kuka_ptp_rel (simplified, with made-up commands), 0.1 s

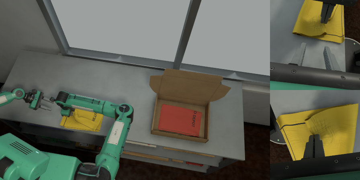R joints 69 8 -91 93 72 -87 -5, 482 87 42, -5 1 -100, 100 1 -5, 2. L joints 63 66 -88 108 122 -44 -73, 502 218 77, 2 -77 -64, -100 -2 0, 42. Torso joints 711. Base. Camera 9 -415 1457, 45 7 -89, 16 -99 0

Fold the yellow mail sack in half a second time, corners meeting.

R: PTP_REL {A1 0.38, A2 -0.07, A3 1.02, A4 -1.21, A5 2.10, A6 -0.99, A7 -1.09}
R: GRIP(0.0)
